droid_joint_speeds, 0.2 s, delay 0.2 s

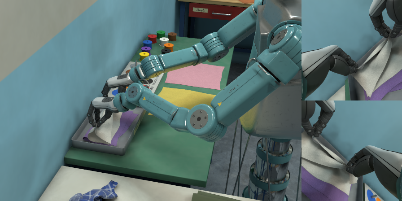R joints 45 7 -54 68 -6 -55 57, 622 -53 74, 28 1 -96, 96 2 28, 0, tips 17 42 123, 21 57 125, 4 57 125. L joints 43 16 -52 73 1 -44 48, 633 102 79, 33 -5 -94, -93 14 -33, 0, tips 13 -39 125, 24 -47 125, 4 -50 126. Torso joints 390. Base. Camera 229 1361 917, 15 -86 -49, -98 -18 2

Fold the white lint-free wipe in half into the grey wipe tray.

[-0.01, 0.02, 0.01, 0.08, 0.01, -0.06, -0.02, 0.99, 0.000, 0.000, 0.000, 0.000, -0.005, -0.003, 0.000, 0.000, 0.000, 0.02, 0.03, 0.00, 0.06, 0.07, -0.08, -0.04, 1.00, 0.000, 0.000, 0.000, 0.000, 0.000, 0.000, 0.000, 0.000, 0.000, 0.000, 0.000, 0.000, 0.00]
